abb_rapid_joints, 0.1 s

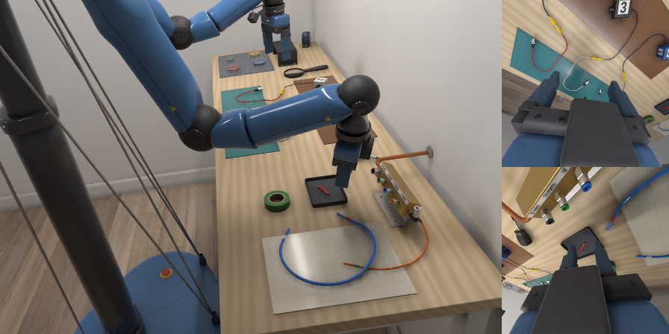R joints 40 16 92 16 -114 16, 442 -449 88, 8 27 -96, -77 -60 -23, 35. L joints -12 39 76 0 -115 12, 629 103 197, 0 0 -100, 0 -100 0, 94. Torso joints 714. Base. Camera -64 -1044 623, 36 76 -54, 86 -49 -11
T_ROB_R: MoveAbsJ [40.4,16.3,91.6,16.2,-113.5,16.4], vmax, fine, tool0;
T_ROB_R: g_MoveTo 34.9;
T_ROB_L: MoveAbsJ [-11.6,39.0,76.1,0.0,-115.1,11.6], vmax, fine, tool0;
T_ROB_L: g_MoveTo 94.0;
Set_torso [713.9];
Set_base [0.0,0.0,0.0];

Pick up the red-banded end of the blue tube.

T_ROB_R: MoveAbsJ [43.7,17.7,87.7,18.9,-113.5,22.1], vmax, fine, tool0;
Set_base [0.1,0.0,0.0];
